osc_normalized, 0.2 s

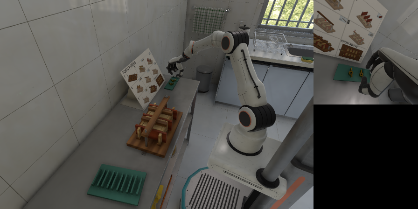R 666 -432 72, -1 2 -100, 97 -23 -1, 19, tips 24 38 155, 24 95 157, 9 62 105, -14 57 94, -30 56 84. Base. Camera 137 736 799, 40 -67 -63, -86 -51 0

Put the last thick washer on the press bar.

[0.084, -0.266, -0.064, 0.002, 0.008, -0.117, 0.71, 0.000, 0.000, 0.000, 0.000, 0.000, 0.000, 0.000, 0.000, 0.000, 0.000, 0.000, 0.000, 0.000, 0.000, 0.000, 0.000, 0.000, 0.000]
